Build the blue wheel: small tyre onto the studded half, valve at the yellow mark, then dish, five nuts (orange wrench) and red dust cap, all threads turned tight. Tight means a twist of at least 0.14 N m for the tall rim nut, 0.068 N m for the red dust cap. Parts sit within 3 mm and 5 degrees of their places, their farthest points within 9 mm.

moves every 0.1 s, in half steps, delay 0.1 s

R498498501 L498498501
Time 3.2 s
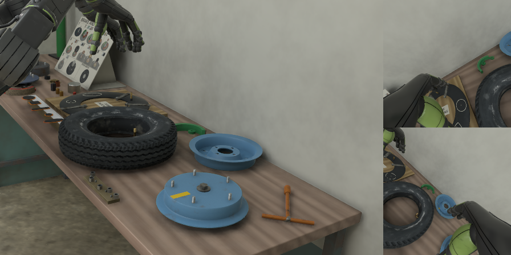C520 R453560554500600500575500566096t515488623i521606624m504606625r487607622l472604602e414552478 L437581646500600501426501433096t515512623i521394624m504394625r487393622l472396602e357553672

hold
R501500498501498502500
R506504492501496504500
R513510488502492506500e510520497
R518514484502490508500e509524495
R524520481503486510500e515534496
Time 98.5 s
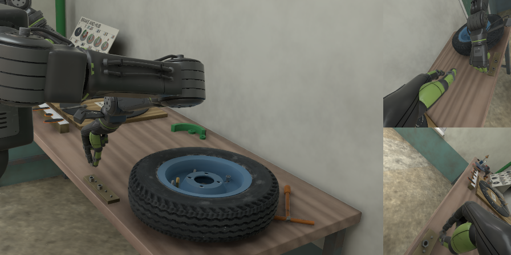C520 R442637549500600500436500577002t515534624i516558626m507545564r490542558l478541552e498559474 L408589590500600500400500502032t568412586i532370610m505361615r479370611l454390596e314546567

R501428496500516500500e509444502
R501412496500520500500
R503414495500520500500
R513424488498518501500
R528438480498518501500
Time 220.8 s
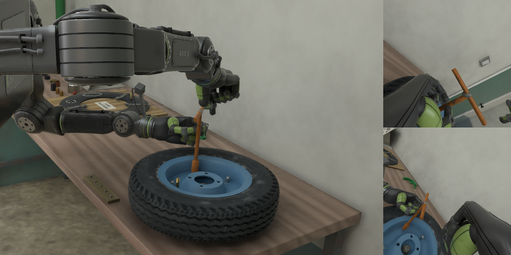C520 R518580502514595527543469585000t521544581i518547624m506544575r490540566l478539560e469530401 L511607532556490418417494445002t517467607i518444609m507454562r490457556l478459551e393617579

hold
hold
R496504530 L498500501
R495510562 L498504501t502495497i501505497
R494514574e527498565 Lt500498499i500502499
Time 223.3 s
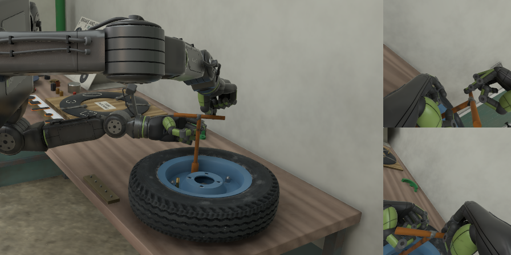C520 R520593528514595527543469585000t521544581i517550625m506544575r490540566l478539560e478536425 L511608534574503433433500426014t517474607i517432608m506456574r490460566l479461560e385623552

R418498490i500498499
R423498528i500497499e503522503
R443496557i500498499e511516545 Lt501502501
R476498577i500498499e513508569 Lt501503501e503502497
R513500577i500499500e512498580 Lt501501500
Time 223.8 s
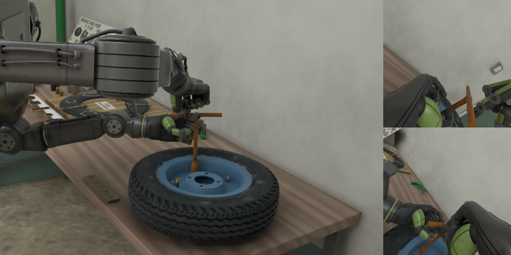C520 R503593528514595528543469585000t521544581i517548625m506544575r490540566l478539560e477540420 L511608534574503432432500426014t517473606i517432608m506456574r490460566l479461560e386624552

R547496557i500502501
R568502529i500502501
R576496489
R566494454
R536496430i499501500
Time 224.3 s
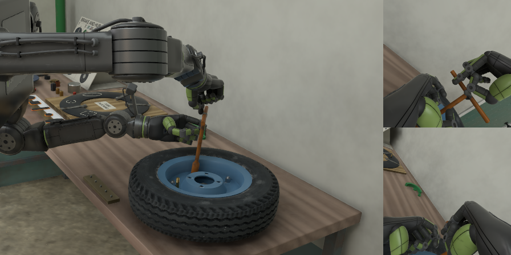C520 R515593539514595527543470585000t521544581i518548624m506544575r490540566l478539560e479537434 L511608534574503432432500426015t518474606i517432608m506456574r490460566l479461560e386623552

R502496420
R463498429
R434498450
R418500488i499502501e493510469
R420498525 Lt499501501
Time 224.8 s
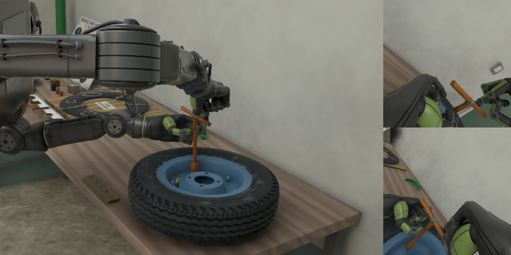C520 R514593522514595527543469585000t521544580i517548624m506544575r490540566l478539560e477537418 L511608534574503433432500426014t518473606i517432608m506456574r490460566l479461560e385623552

R445498557
R476496575
R515500575i500499500
R545498562i500499500
R568498529
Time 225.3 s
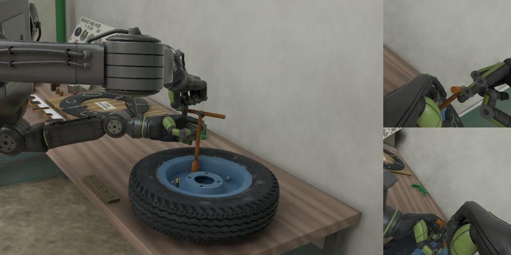C520 R504593536514595527543470585000t521544581i517548625m506544575r490540566l478539560e479540428 L511608534574503432432500426014t517474606i517432608m506456574r490460566l479461560e386624552

R575498493
R565496457e497482482
R541496430e495486452
R504496420e491488432
R466500424i500501500e489498424
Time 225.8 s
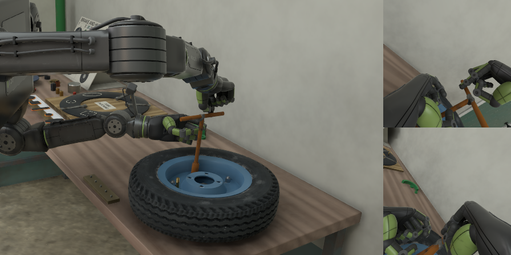C520 R520592533514595527542469585000t521544581i517548625m506544575r490540566l478539560e479536429 L511608534574503433432500426014t517474606i517432608m506456574r490460566l479461560e386624552

R435498452e488504437
R421498485i500499500e493518460
R422500524i501495499e502526501
R439496555i501495499e510520535
R472498577i500498499e514514565
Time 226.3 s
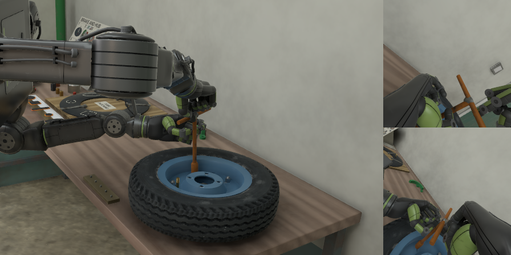C520 R506593524515595527543469585000t521544581i517549625m506544575r490540566l478539560e477539417 L511608534574503432432500426013t517472605i517432608m506456574r490460566l479461560e385623552

R510498580i500501500e513498582
R544500560i500501501
R567498533i500501501
R575496493
R568494460i499503501
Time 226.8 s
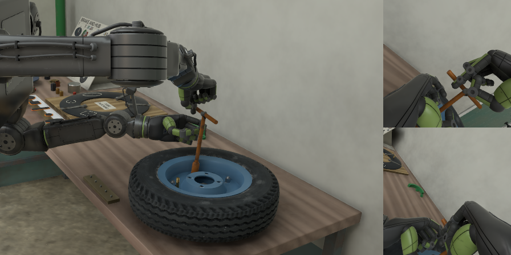C520 R511593540514595527543470585000t521544581i518546624m506544575r490540566l478539560e479538434 L511608534574503432432500426014t517474606i517432608m506456574r490460566l479461560e386623552

R541496430i499504501
R510496416
R468498422
R435498439i499503501
R413498479
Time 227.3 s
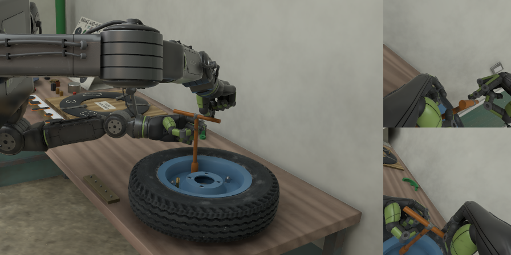C520 R518593524514595527543469585000t521544580i517548624m506544575r490540566l478539560e477536421 L511608534574503432432500426014t517474606i517432608m506456574r490460566l479461560e386623552

R407498516e500522492
R426498548 Lt501501501
R453498563i500499500 Lt501502501
R481500557i500498499
R497498547i500498499
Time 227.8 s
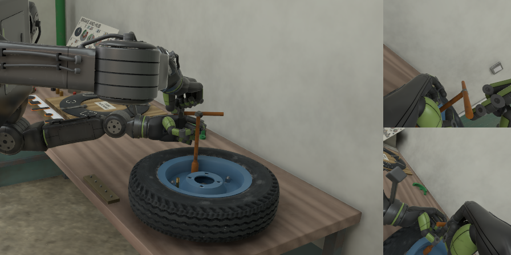C520 R500593529514595527543469585000t521544581i517550625m506544575r490540566l478539560e477542420 L511608534574503432432500426014t517474607i517432608m506456574r490460566l479461560e386623552

R503498534i500499500
R505496526i500500501
R502496514
Ri499505502
Ri499504501
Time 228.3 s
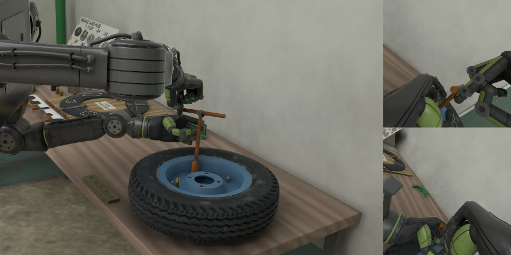C520 R501593537514595527543470585000t521544580i518543623m506544575r490540566l478539560e479542428 L511608533574503432432500426015t518474606i517432608m506456574r490460566l479461560e386623552

Ri499507502
R499496504
R506498513i498510504
R512498520
R509498516i498510503
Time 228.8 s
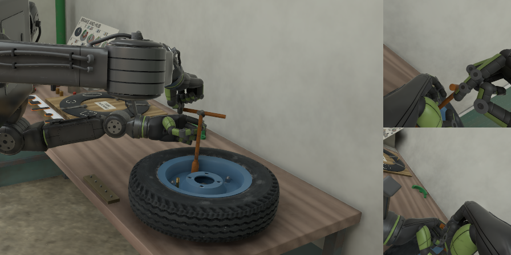C520 R501593538514595527543469585000t521544581i518543622m506544575r490540566l478539560e479542429 L511608533574503432432500426015t518474606i517432608m506456574r490460566l479461560e386623552

Ri498510503
Ri498511504
Ri498513504
hold
L498498501
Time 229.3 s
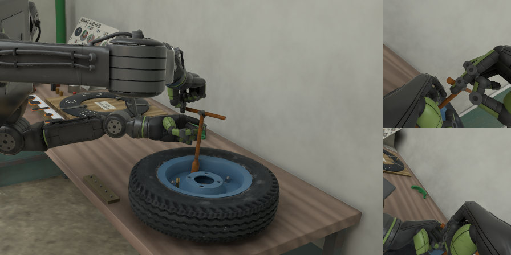C520 R502593539514595527543469585000t521544581i518544623m506544575r490540566l478539560e479542431 L511608533574503432432500426015t518474606i517432608m506456574r490460566l479461560e386623552

R495498495i497514504 L499500498498500499500
R489498491i497514505 L502502493496500495500
R489498489i499507503 L504502491494500493500
R491498490i500502501e499494488 L502500491495500495500t500495500i500505500
R493498490i500499500 L499500496497500497500
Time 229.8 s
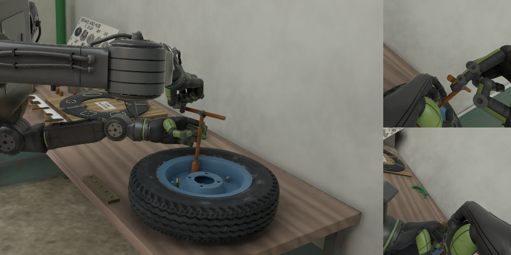C520 R501593538514595527543469585000t521544581i517551625m506544575r490540566l478539560e479543429 L512608532574499432432500426015t518474606i517432608m506456574r490460566l479461560e386623551

R493498490i500498499 Li500500501
R495498489i500497499 L498498499t500498500i500498500
R495498489
R494498487i500499500 Lt500498500
R495492483i499504502 Lt500497500
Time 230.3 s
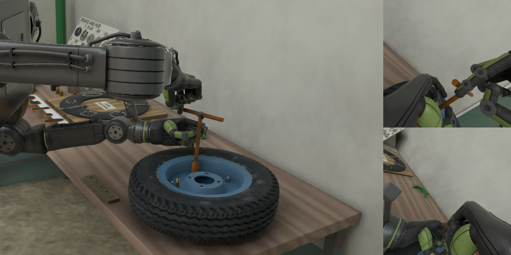C520 R500593535514595527543469585000t521544581i517548624m506544575r490540566l478539560e479542426 L512609532574497432432500426009t518469607i517433608m506456574r490460566l479461560e386624550

R495470474i500500501
R495446468i500498500 Lt500498500
R501430466 Lt500502499i500502499
R506430461i500499500 Lt500500498i500504498m500500498r500500498l500499498
R515454435e477458440 Lt501498498i501506498m500500497r500500497l501500497
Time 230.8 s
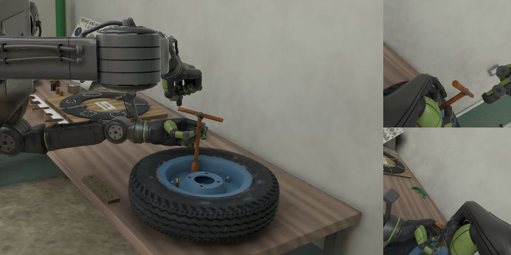C520 R499583529514595527543469585000t521544581i517547624m506544575r490540566l478539560e477535419 L512608532574497432432500426007t518467607i517433608m506456574r490460566l479461560e386624550

R524480408e468476417 Lt501496498i501505498m500500497l501500497
R530492394e462488411 Lt501496499i501504499m500500497r500500497l501500497
R531494389e457494412 Lt500496499i500503499m500500497r500500497
R530494392e454502417 Lm500500497r500500497l500500498
R525496406e457510429 Lt500497499i500503500m500500497r500500497l500500498
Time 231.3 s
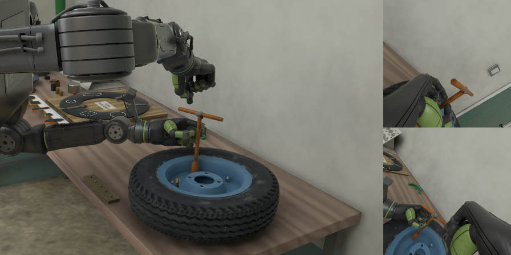C520 R506577505514595528543469585000t521544581i517547624m506544575r490540566l478539560e468529399 L512609531574497432432500426001t518464605i518439606m506456570r490460561l479461555e386624550

R513496444 Lt500497499m500500497l500500498
R503498482 Lt500496499i501504499m500500497r500499497l500499498
Li501505498m500500497l500499498
Lt500495498
Lm500499498r499499499l500499499
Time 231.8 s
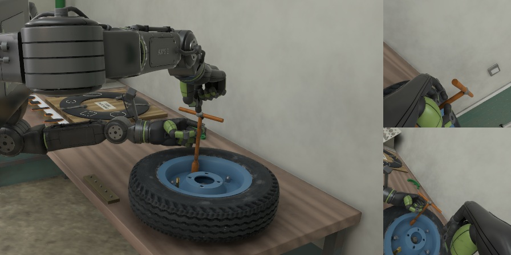C520 R509576492514595528542469585000t521544581i517547624m506544575r490540566l478539560e462530390 L512608531574497432432500426000t518463606i518440607m506456565r491459557l479460552e386624550

hold
R505498474 L496496501m500499499r499499499l500499499
R518496432 L496492501499500498500r500498499
R527494403500502500500 L496484501
R527496397 L496476499
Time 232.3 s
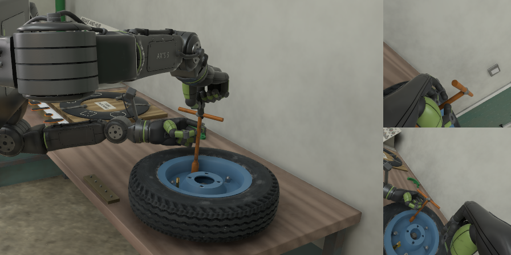C520 R511576486514595527542469585000t521544581i517547624m506544575r490540566l478539560e459533385 L512608532574497432432500426001t518463606i518440607m506455563r490458556l478459551e386624550

R523502412 L496468499499500498500
R517508441e477514477 L498460501
R510516468 L502462491499502502500
R503520489 L506470477496504507500
R498518499 L513482459494506514500
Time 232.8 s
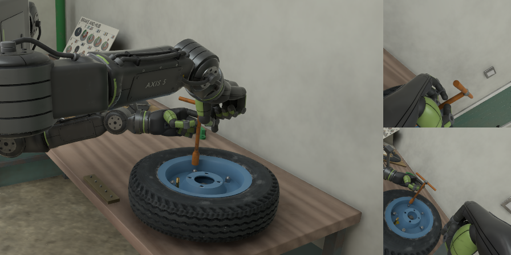C520 R516578466514595528543469585000t521544581i517547624m506544575r490540566l478539560e450538376 L512601531573497432432500427001t517463606i518440607m506455563r490457556l478458551e388624549

L518490445491506519500e534500467
L518498439491506521500e536498481
R497498503 L518500439489508522500e540498489
L520502438489508522500e546498493
L520502438489508522500e550496500
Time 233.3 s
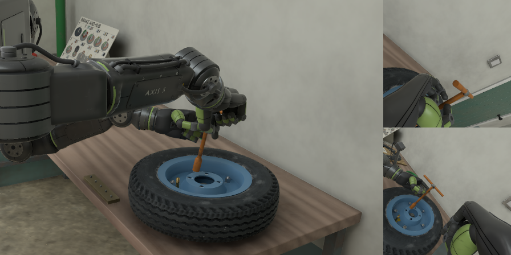C520 R516580465514595528543469585000t521544581i517547624m506544575r490540566l478539560e450539376 L516599516570503428430482431001t517463606i518440607m506455563r490457556l478458551e396624542

L519504441491506521500e552494506
L517508443491506521500e553494510
L518514460491508521500e550494521
L515524481491508519500t502495497e541492536
L510522497494504514500e529494536
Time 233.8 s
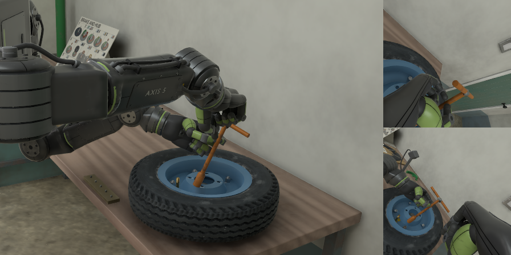C520 R516580465514595528543469585000t521544581i517547624m506544575r490540566l478539560e450540376 L522602501564510424431463438001t517463606i518440607m506455563r490457556l478458551e409622543

L503510503e514498519
Le505500505
L496496501500502500500
hold
L499496502
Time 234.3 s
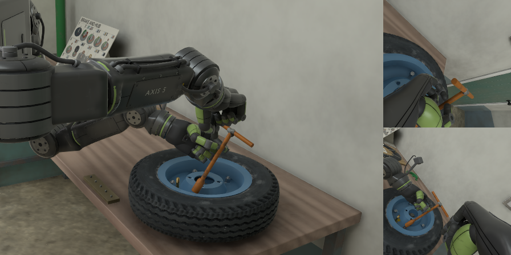C520 R516580465514595528543469585000t521544581i517547624m506544575r490540566l478539560e450539376 L523605500562511422432457440001t518463606i518440607m506455563r490457556l478458551e413622548

hold
hold
hold
R497496505 L497498503
hold
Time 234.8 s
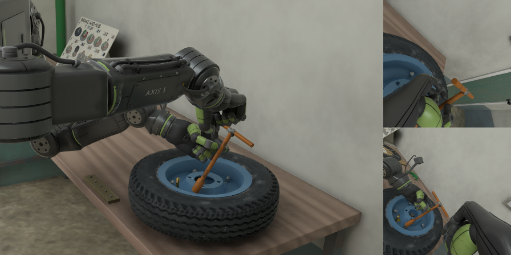C520 R516580465514595528543469585000t521544581i517547624m506544575r490540566l478539560e450540376 L523605500561511422432456441001t518463606i518440607m506455563r490457556l478458551e413622548

hold
L499498502500498500500
L502502501502490501500e500500485
L504506501503484503500e502498479
L502508501502488501500e504498491
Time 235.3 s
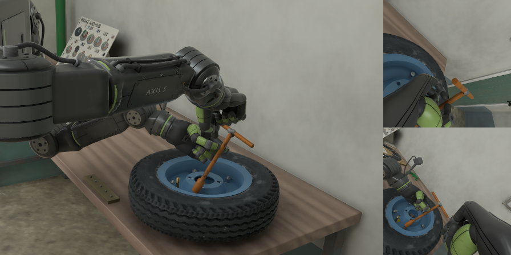C520 R516580466514595527543469585000t521544581i517547624m506544575r490540566l478539560e450539376 L524606500564512424434457438001t518463606i518440607m506455563r490457556l478458551e413622547

L500506500e504500507
L496502501500498500500e504500515
R497498503 L492498500e505498517
L489498499e502498516
L489498499e502500514
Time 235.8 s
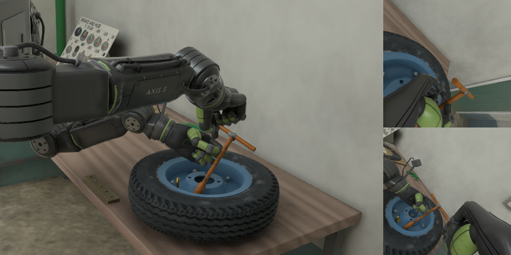C520 R516580466514595528543469585000t521544581i517547624m506544575r490540566l478539560e450539376 L524608500568513428438457434001t518463606i518440607m506455563r490457556l478458551e413621548

L487496497501500496500e498500515
L487496497504500491500e494500516
L482494497506500486500e486502518
L476494496509500479500e480504518
L471494494511500472500e466508505
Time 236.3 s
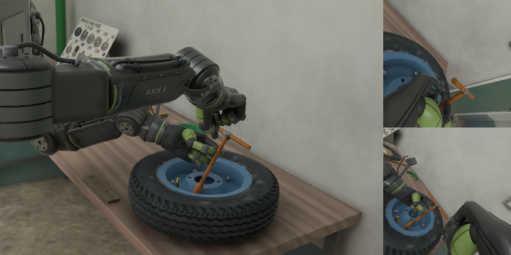C520 R516580466514595528543469585000t521544581i517547624m506544575r490540566l478539560e450539376 L521607499569511428436463433001t518463605i518440607m506455563r490457556l478458551e412622552

L471494492510500470500e455510488
L468494490510498468500e449508475
L471496492510498470500e447506467
L477496494510500476500e457504464
L485498498506500484500e471502471
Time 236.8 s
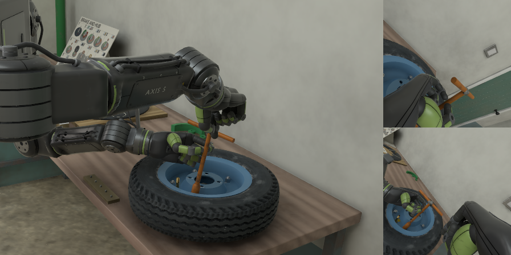C520 R516580465514595528543469585000t521544581i517547624m506544575r490540566l478539560e450539376 L514606496570499428429488431001t518463605i518440607m506455563r490457556l478458551e400624550

L492498500502500491500e485502483
L496496501e496500493
Le501500498
hold
L496496501501500498500
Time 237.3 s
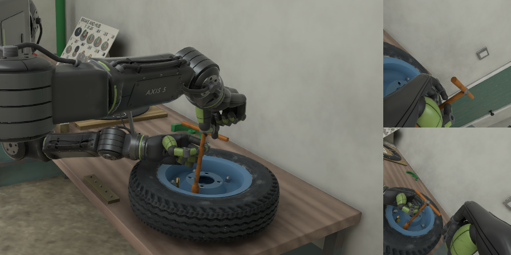C520 R516580466514595528543469585000t521544581i517547624m506544575r490540566l478539560e450539376 L512606495569496428428495431001t518463605i518440607m506455563r490457556l478458551e395624546

L491498498506498490500e484500480
L484500494508498485500e474498468
L486504494507500490500e481498478
L493504498e495500495
Le502500501
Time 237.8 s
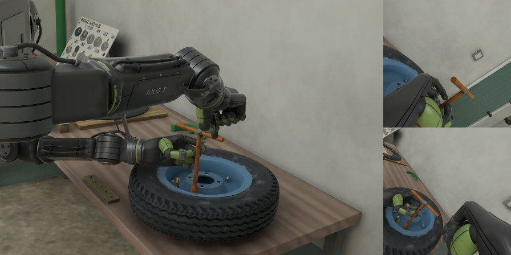C520 R516580465514595528543469585000t521544581i517547624m506544575r490540566l478539560e450539376 L510606494569495428428504430001t518463605i518440607m506455563r490457556l478458551e391624541

hold
L499498502
hold
R495498505 Le502500501
R485502529 L496500501e504500505
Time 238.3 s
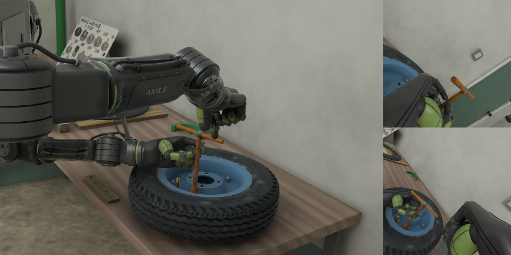C520 R516580466514595528543469585000t521544581i517547624m506544575r490540566l478539560e450539376 L510607494569495428428504431001t518463605i518440607m506455563r490457556l478458551e391624541

R476508557 L499504502t501496498i500504498e504502507
R471512568 Lt500499500i500501500e504502505
R473516566 Lt500501500i500499500
R477522552 Lt500503500i500497500
R483530536 Lt500506500i499494500
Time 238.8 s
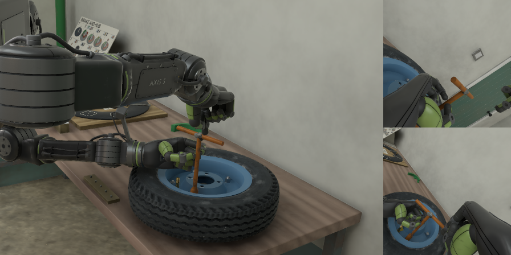C520 R512583478514595527543469585000t521544581i517547624m506544575r490540566l478539560e456537381 L510608494569495428428504431001t518464606i518440607m506455563r490457556l478458551e392624542

R489538522 Lt499509500i499494500m500501505r500502504l500501504
R492540515 Lt499507501m500501506l500501503
R479526514502498499500 L497498505501500502500i500498501m500500506r500502507l501502506
R460508522e500496500 L496498509501500504500t500502501m500500506r500500504l500500503
R451498541 L496498509502500506500t500501500m500500505r500500504l500500503
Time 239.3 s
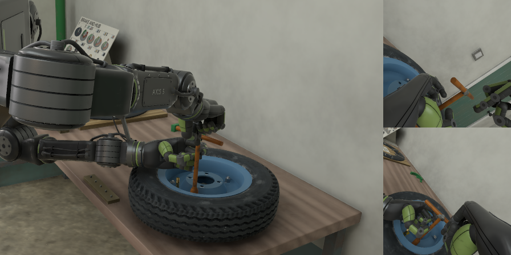C520 R509593484514595528543469585000t521544581i517547624m506544575r490540566l478539560e459539385 L510608494569495428428504430013t517473606i517433607m506456568r490459560l478460554e392624543

R453496563 L498498509502500508500m500501504l500500502
R482498576 L498496509502500508500m500500502r500500502
R515498577 L498498509504502507500r500500502
R550498559 L500498506504506505500l501500501
R569498530 L500500506501508504500r500501501
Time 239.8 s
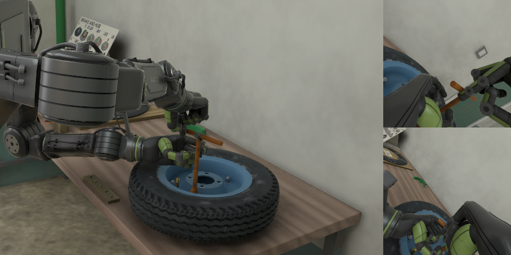C520 R503593500514595528542469585000t521544581i517547624m506544575r490540566l478539560e467541394 L510608496569501428428501431014t517474606i518433608m506456574r490459565l478460558e396624551

R574496491e510476522 L499498502501506502500
R563498457499502498500 L496498501500504500500l500501501
R537496431i500502501
R501500423
R464496431i500502501
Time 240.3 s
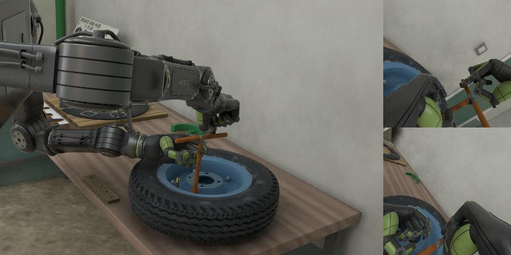C520 R519593496514595527543469585000t521544580i517547624m506544575r490540566l478539560e468538397 L510608497566503425425500434014t517474606i518433608m506456574r490460566l479461560e398623556

R436496451e460492447
R422498489i500499500e472482466
R424498524i500497499
R441500556501498502500
R470496577 Lt500502502
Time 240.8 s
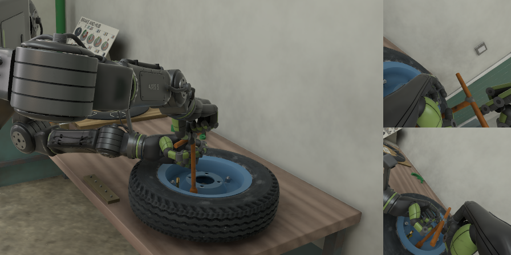C520 R504593487515595528543469585000t521544581i517549625m506544575r490540566l478539560e460537386 L509608497566503425425500434013t517472605i518433608m506456574r490460566l479461560e398624557

R510500578i500499500
R541500565 Lt500501500
R564498536i500501500
R573498502
R565496465499502498500
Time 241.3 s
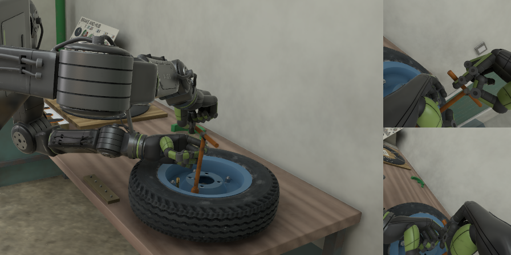C520 R509593504514595528542469585000t521544580i517546624m506544575r490540566l478539560e469539399 L510608497566503425425500434015t517474606i518433608m506456574r490460566l479461560e398624556

R545496438e483500468
R511496422e468504445
R477498425i499503501e459500437
R442500448i499503501
R423496478i499504501 L498496501
